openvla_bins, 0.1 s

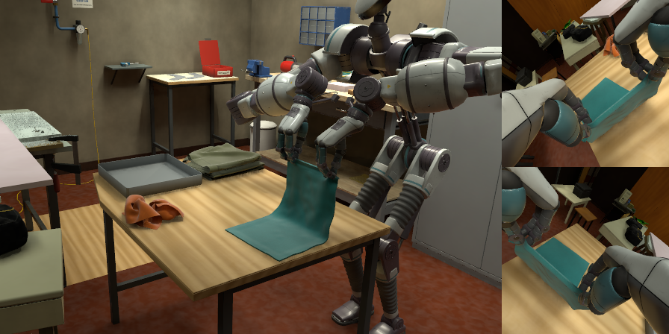R 139 -34 1574, 3 93 36, -71 28 -65, 0, tips 23 51 152, 31 70 154, 6 66 153. L 239 13 1432, 4 94 34, 91 -18 38, 0, tips 21 -53 152, 29 -70 155, 6 -64 152. Base. Camera 1372, 3 -95 -31

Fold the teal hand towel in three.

130 130 131 130 128 127 0 128 128 128 128 128 128 128 128 128 130 130 130 128 129 126 0 128 128 128 128 128 128 128 128 128 128 128 128
